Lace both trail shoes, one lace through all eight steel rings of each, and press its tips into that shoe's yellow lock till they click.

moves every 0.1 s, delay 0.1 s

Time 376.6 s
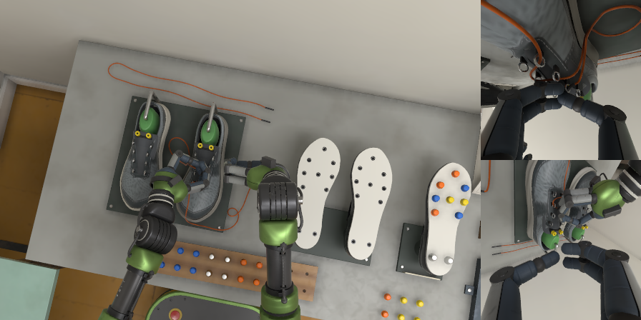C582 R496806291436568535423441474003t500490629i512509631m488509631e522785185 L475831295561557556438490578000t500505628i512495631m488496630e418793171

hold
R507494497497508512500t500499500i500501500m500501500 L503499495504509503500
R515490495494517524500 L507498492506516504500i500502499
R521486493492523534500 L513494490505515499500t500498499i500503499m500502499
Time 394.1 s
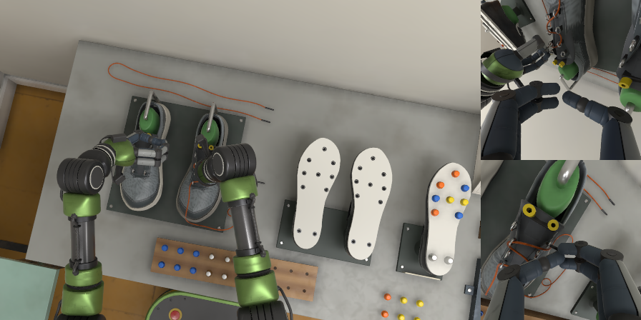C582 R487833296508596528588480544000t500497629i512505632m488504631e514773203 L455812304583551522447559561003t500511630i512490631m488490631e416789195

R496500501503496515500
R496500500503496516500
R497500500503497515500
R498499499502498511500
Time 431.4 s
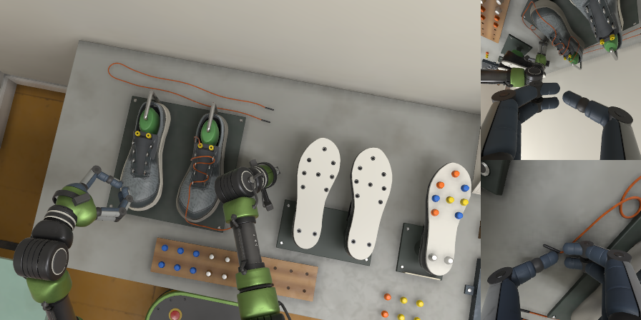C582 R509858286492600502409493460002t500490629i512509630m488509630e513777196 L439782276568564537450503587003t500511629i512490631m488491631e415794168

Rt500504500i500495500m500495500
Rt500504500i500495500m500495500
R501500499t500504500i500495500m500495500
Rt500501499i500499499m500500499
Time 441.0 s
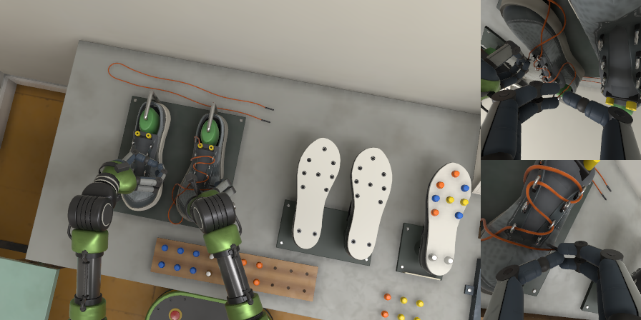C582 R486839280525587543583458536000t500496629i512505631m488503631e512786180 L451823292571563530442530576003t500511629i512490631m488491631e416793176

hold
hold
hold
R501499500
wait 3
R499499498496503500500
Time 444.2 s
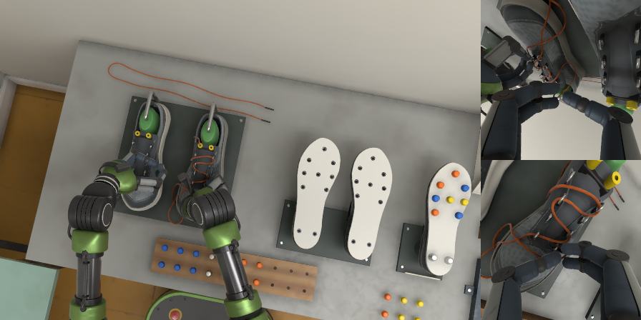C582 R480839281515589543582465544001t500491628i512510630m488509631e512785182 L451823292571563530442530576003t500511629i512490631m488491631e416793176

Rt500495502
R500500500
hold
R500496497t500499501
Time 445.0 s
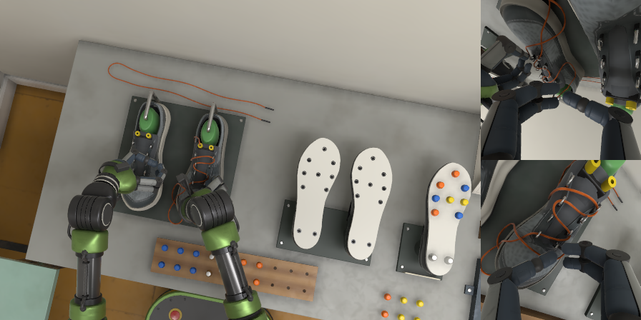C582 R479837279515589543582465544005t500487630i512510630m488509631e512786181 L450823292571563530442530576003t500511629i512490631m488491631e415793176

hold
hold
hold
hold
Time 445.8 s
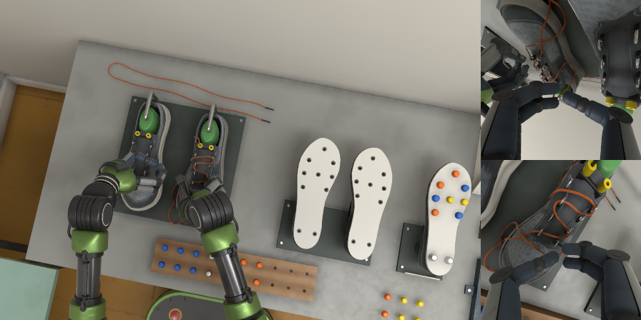C582 R479836279514589543583466544004t500489630i512510630m488509631e512786180 L450823292571563530442530576003t500511629i512490631m488491631e416793176

R510511500503499514500
R510512501503499514500
R507512502502499511500
R504511503
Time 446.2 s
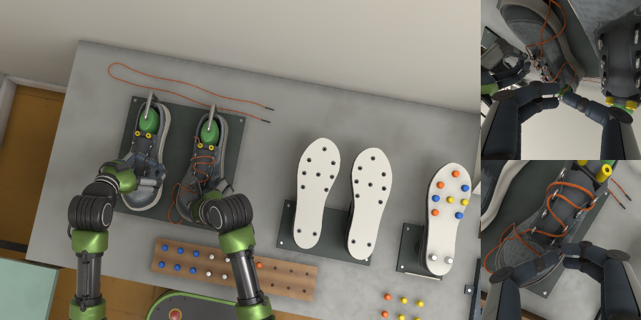C582 R482840280499589546587478545004t500489630i512510630m488509631e516787177 L451823292571563530442530576003t500511629i512490631m488491631e416793176

R502507502501500503500
hold
hold
hold
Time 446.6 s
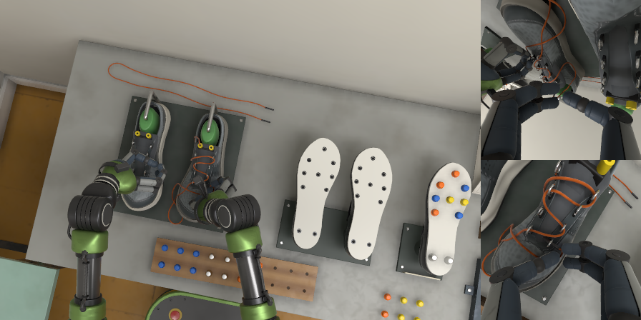C582 R482841280496588546587480545003t500490629i512510630m488509631e516787177 L450823292571563530442530576003t500511629i512490631m488491631e416793176

hold
Rt500504501i500495500m500495500
hold
R500501500t500504501m500495500
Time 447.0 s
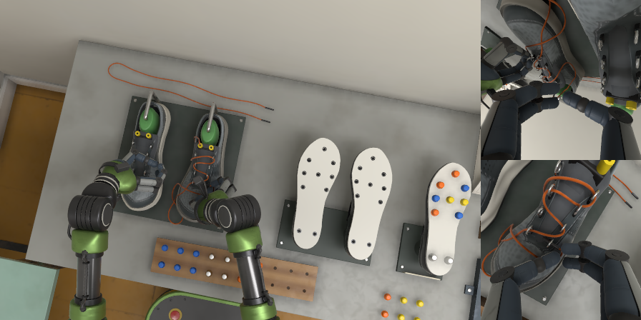C582 R482842280496589546587480545000t500493629i512507631m488507631e516787177 L451823292571563530442530576003t500511629i512490631m488491631e416793176

Rt500504501i500495500m500495500
Rt500504501i500495500m500495500
Rt500504501i500495500
Rt500502499i500498499m500497498
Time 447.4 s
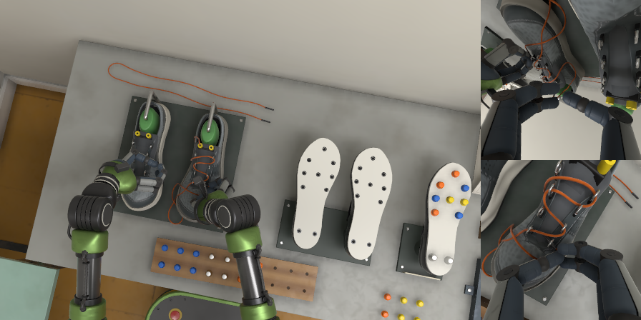C582 R482841280496588546587480545000t500496630i512504632m488504632e516787177 L451823292571563530442530576003t500511629i512490631m488491631e416793176

Rt500504497i500496497m500495497
Rt500505496i500495497
Rt500505497m500495497
hold
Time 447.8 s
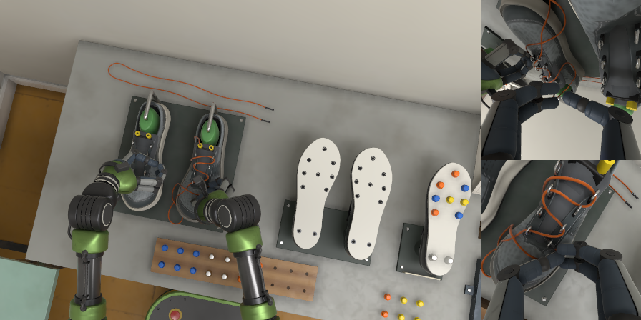C582 R482842280497588546587480544000t500496629i512503630m488503631e516787178 L451823292571563530442530576003t500511629i512490631m488491631e416793176

R500499500499500498500
R499497500497500494500
R498496500496499491500
R498495500495499489500
R498495500496498492500i500496498
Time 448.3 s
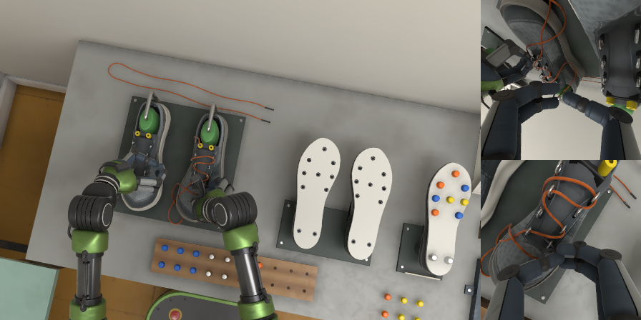C582 R482841281502590544586476546000t500496629i512503631m488503631e515786180 L451823292571563530442530576003t500511629i512490631m488491631e416793176

R497496500498497498500
R497499500500495504500
R497499500501494507500
R497499500502495507500
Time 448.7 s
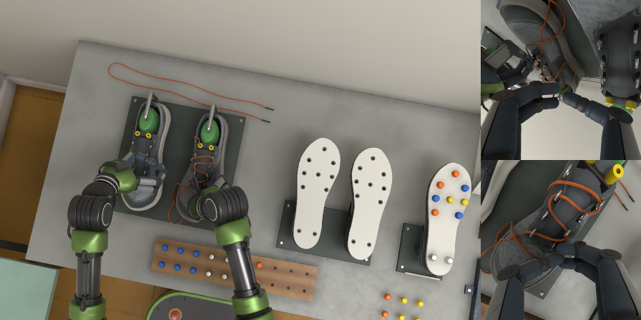C582 R480840281503591542583475550000t500496629i512503631m488503631e514785182 L450823292571563530442530576003t500511629i512490631m488491631e415793176

hold
Rt500503498i500497498m500496498
Rt500499499i500500498m500500498
Rt500495500i500505499m500505499
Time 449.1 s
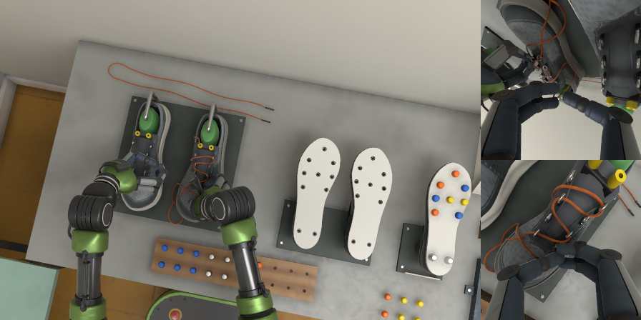C582 R480840281497590543582478552000t500496629i512504631m488503631e515786182 L451823292571563530442530576003t500511629i512490631m488491631e416793176

R500499499t500494500i500506499m500507499
Ri500505500
Rt500495501
hold
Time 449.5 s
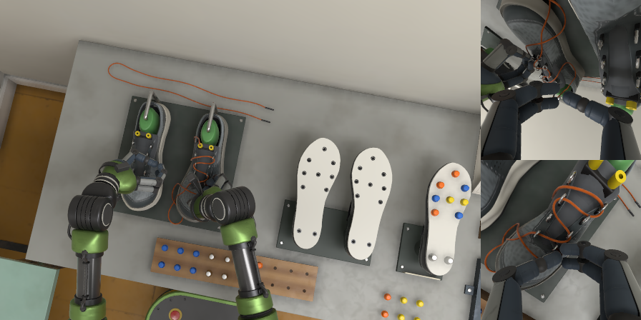C582 R480840281497590543582478552000t500492628i512509630m488509630e515786182 L451823292571563530442530576003t500511629i512490631m488491631e416793176

Rt500496501
Rt500497501
Rt500498501
R500495497t500499501
R501487493500499500500t500500501
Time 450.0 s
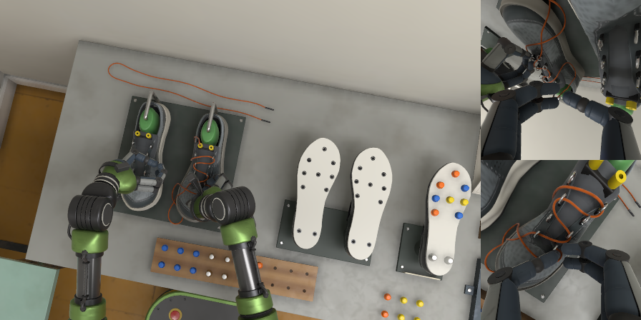C582 R480840281497590543582478552005t500488630i512509630m488510630e515786182 L450823292571563530442530576003t500511629i512490631m488491631e416793176

R500483491505494496500
R500484491514484490500t500502500
R498489493522475483500
R498494495526469479500
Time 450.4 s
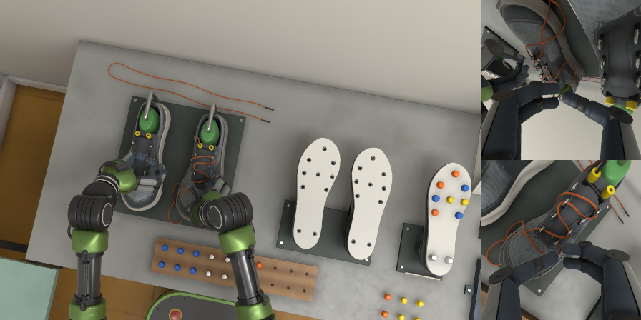C582 R480835279497584554571464560004t500489630i512509630m488510630e515788176 L450823292571563530442530576003t500511629i512490631m488491631e415793176

R497498497525466476500
R498499498523465475500
R498500499521464473500
R498500499519464472500
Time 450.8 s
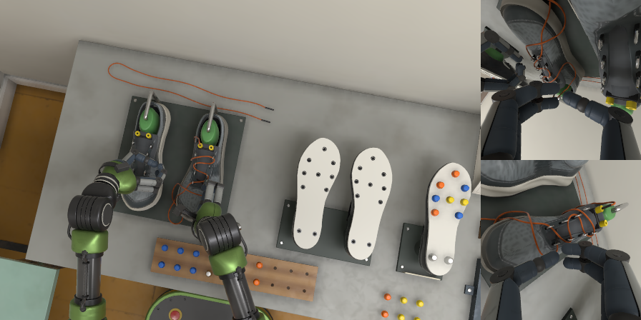C582 R479834279492567574529430566003t500489630i512509630m488510630e516791167 L450823292571563530442530576003t500511629i512490631m488491631e416793176

R499500499517464471500
R498499499515464471500
R498498500513464470500
R498498500511464468500
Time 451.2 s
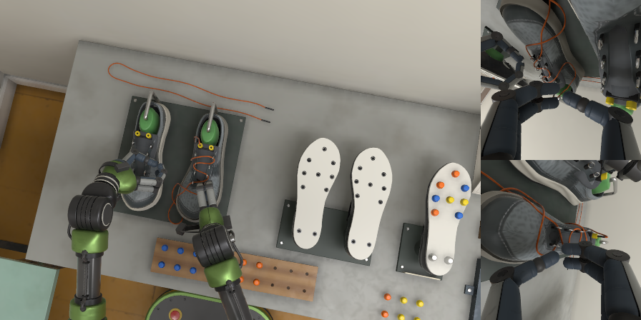C582 R478834279479556580476418552003t500489630i512509630m488510630e516792163 L451823292571563530442530576003t500511629i512490631m488491631e416793176

R499498501509464467500
R498498501508465466500
R498498501506466465500
R498497501505466465500
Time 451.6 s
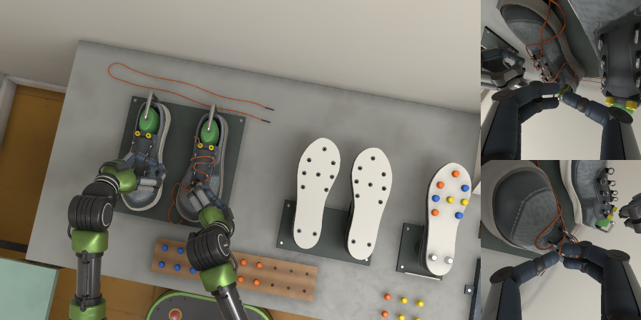C582 R477833280469559575429433523003t500489630i512509630m488510630e516792162 L451823292571563530442530576003t500511629i512490631m488491631e416793176

R497497501503467464500
R497497501502468463500
R497498501501469462500
R497498500499470461500
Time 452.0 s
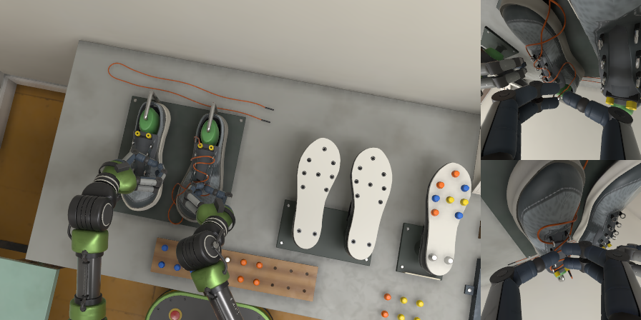C582 R476833280469570564405470487003t500489630i512509630m488510630e514791164 L451823292571563530442530576003t500511629i512490631m488491631e416793176

R497499502498473464500
R496502504498479469500
R497504504498486478500
R498503502499492488500
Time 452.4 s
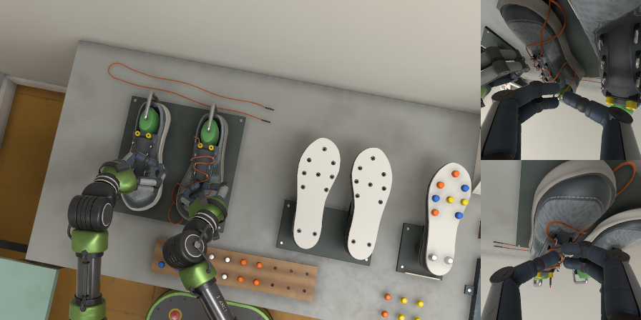C582 R475834281482581556408506462003t500489630i512509630m488510630e510790167 L450823292571563530442530576003t500511629i512490631m488491631e416793176

hold
hold
hold
R500501498503495501500
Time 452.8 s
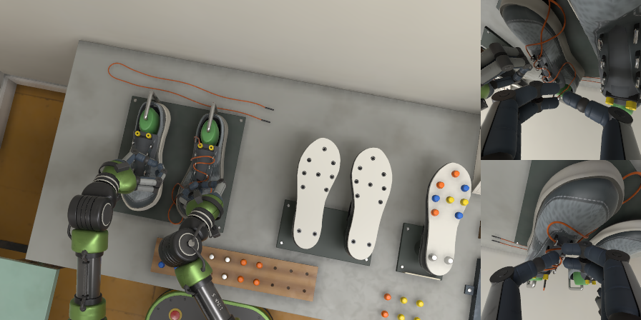C582 R475834281484582555410510459003t500489630i512509630m488510630e510790168 L450823292571563530442530576003t500511629i512490631m488491631e416793176

R498502499506490502500
R497504499508485503500
R496503499509484503500
R496504499509484503500
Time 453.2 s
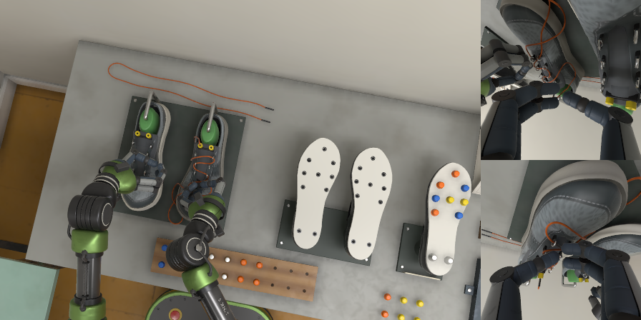C582 R473835281473577558416511447003t500489630i512509630m488510630e513791163 L450823292571563530442530576003t500511629i512490631m488491631e416793176

R496504500509486502500
R496505503506490502500
R496506504504494501500
R497505504
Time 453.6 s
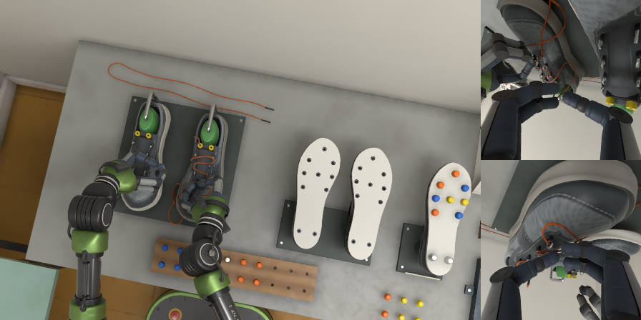C582 R471837282464572559424514437003t500489630i512509630m488510630e515792160 L451823292571563530442530576003t500511629i512490631m488491631e416793176

hold
hold
hold
Rt500504500i500496500m500496500
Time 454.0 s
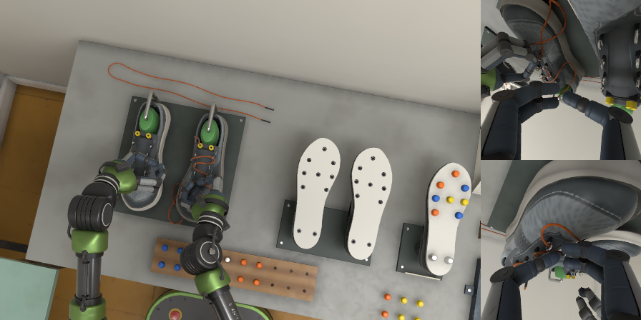C582 R471838283463571560424514436003t500490630i512509630m488510630e515792161 L451823292571563530442530576003t500511629i512490631m488491631e416793176

R501500499t500505500m500495500
Rt500505500i500495500
Rt500505500i500495500m500495500
Rt500505500i500495500m500495500
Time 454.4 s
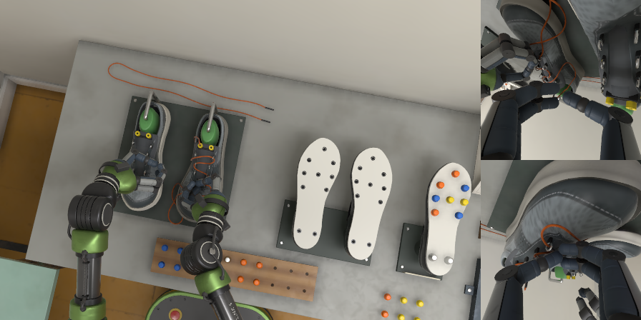C582 R471838283463571560424514436000t500495630i512504631m488505631e515792161 L450823292571563530442530576003t500511629i512490631m488491631e416793176

Ri500495500m500495500
Rt500502498i500499499m500499499
Rt500505496i500496497m500497498
Rt500506496i500495497m500496498
Rm500496498
hold
Ri500496498
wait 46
Rt500502498i500499499m500499499
Rt500496499i500503499m500503500
Rt500493499i500506499m500506500
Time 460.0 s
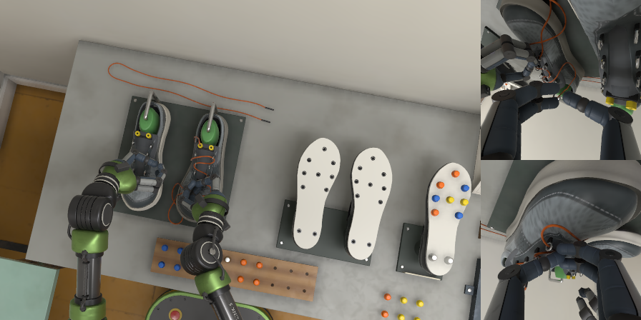C582 R471838283463571560424514436000t500496630i512504631m488504630e515792161 L451823292571563530442530576003t500511629i512490631m488491631e416793176

Rt500494500
R500499499
hold
hold
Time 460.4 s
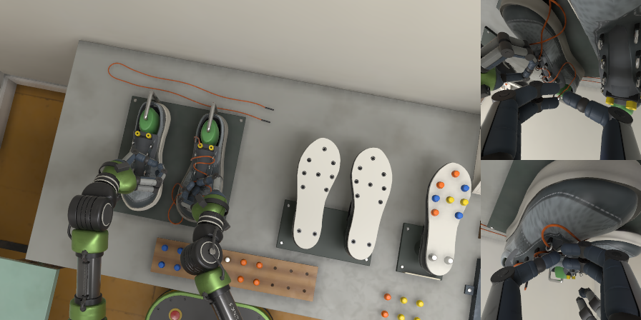C582 R471838283463571560424514436002t500490629i512509630m488509630e515792161 L450823292571563530442530576003t500511629i512490631m488491631e416793176

Rt500499500
Rt500498500
hold
R501496497
R502492496
R503490495
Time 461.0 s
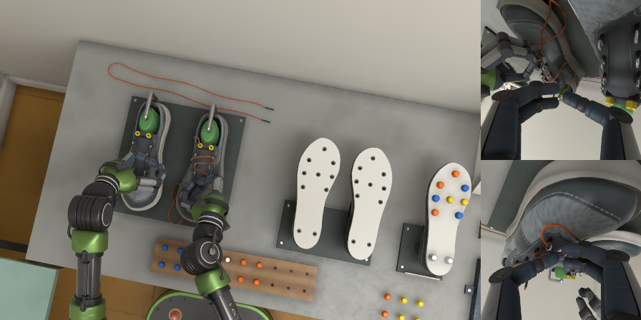C582 R471837283463571560424514436004t500489629i512509630m488509630e516792160 L450823292571563530442530576003t500511629i512490631m488491631e416793176

R503489495t500501500
R503489494
R503490495
R502493496
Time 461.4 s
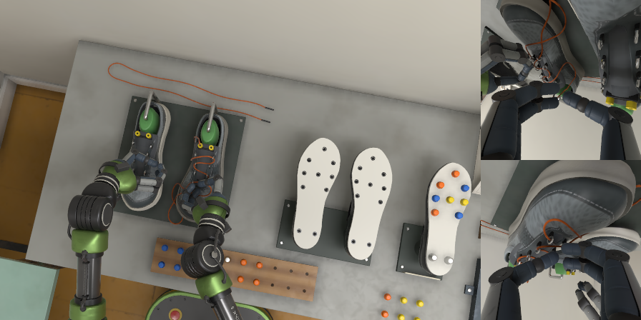C582 R472834281463571560424514436003t500489629i512509630m488510630e517792158 L451823292571563530442530576003t500511629i512490631m488491631e416793176

hold
hold
hold
R504493493
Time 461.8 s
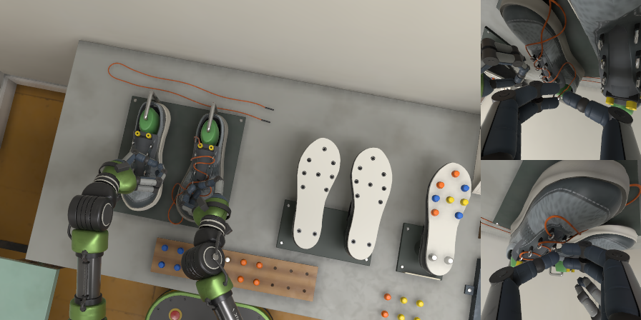C582 R472833281463571560424514436003t500489629i512509630m488510630e517792158 L451823292571563530442530576003t500511629i512490631m488491631e416793176

R507487488499502503500
R509487487497508514500
R508491490495516527500
R507498494494522537500
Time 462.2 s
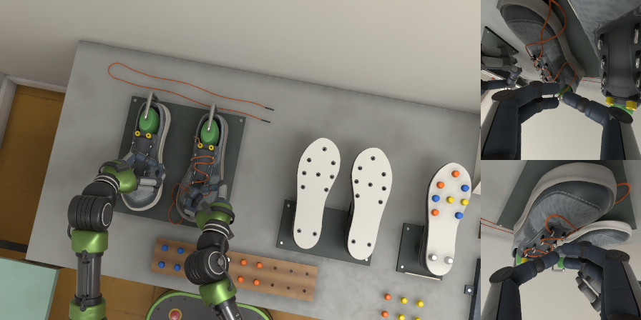C582 R475829277459568561418501443003t500489629i512509630m488510630e519793154 L451823292571563530442530576003t500511629i512490631m488491631e416793176

R506502497493526540500
R505504498492527541500
R504504498491528540500
R503504498490529539500
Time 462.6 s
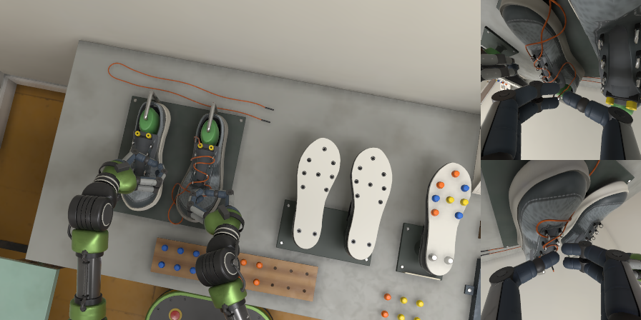C582 R476830277450552570415456472003t500489629i512509630m488510630e520793152 L451823292571563530442530576003t500511629i512490631m488491631e416793176

R502504499489529538500
R503504499488530538500
R503504499488530537500
R503504499487531536500
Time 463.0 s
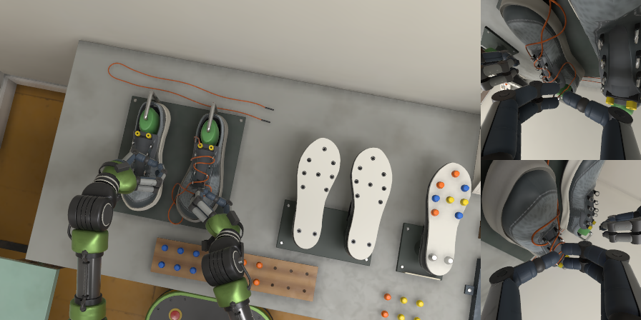C582 R477831277456541580440420508003t500489629i512509630m488510630e520793152 L451823292571563530442530576003t500511629i512490631m488491631e416793176

R502504499485531535500
R502503499484532534500
R501503499483532534500
R502503499482533533500
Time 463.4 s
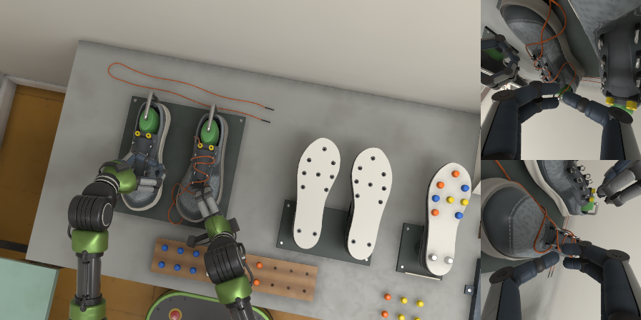C582 R478833277472542586485409539003t500489629i512509630m488510630e520793154 L451823292571563530442530576003t500511629i512490631m488491631e416793176

R502502500480533532500
R502501500479532530500
R502502500477532529500
R503502501475532528500
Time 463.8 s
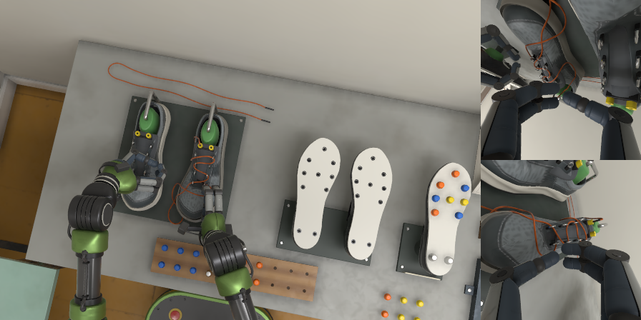C582 R479834277488555582535425556003t500489629i512509630m488510630e519792159 L451823292571563530442530576003t500511629i512490631m488491631e416793176

R503502501473532527500
R503501502472531526500
R503502502471530524500
R503504503474525520500
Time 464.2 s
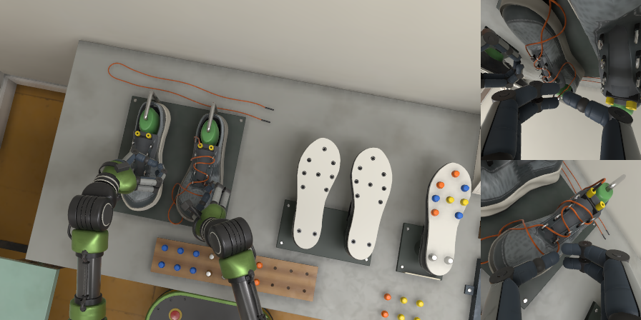C582 R480835278495578563575461554003t500489629i512509630m488510630e517790168 L451823292571563530442530576003t500511629i512490631m488491631e416793176

R502507504478519515500
R502506503487512509500
hold
R501500499498502501500
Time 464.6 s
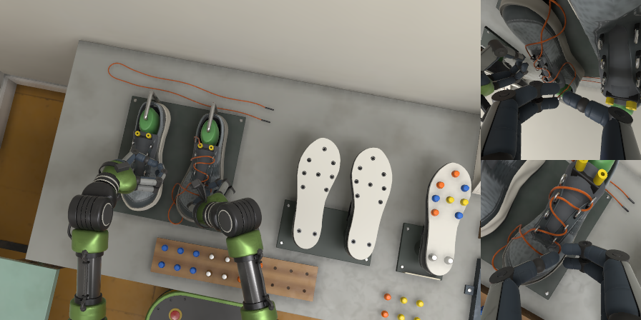C582 R481838279494588547588482545003t500489629i512509630m488510630e517788175 L451823292571563530442530576003t500511629i512490631m488491631e416793176

hold
hold
R500501499499504505500
R500503500499509510500
